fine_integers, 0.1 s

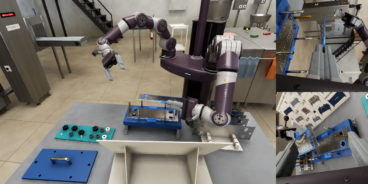R 595 -101 297, 21 81 -54, 46 -57 -68, 93. L 513 214 212, 21 -97 -8, -24 -13 96, 3. Base. Camera 1003 587 651, -54 -66 -52, -76 65 -4
59517,-10072,29746,-21492,-4084,-5122,9350,51339,21383,21244,16626,-470,3631,268,0,0,0

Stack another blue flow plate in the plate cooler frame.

59507,-10089,29748,-21476,-4091,-5114,9400,54282,16649,18465,15961,1075,2063,32,0,10,-3
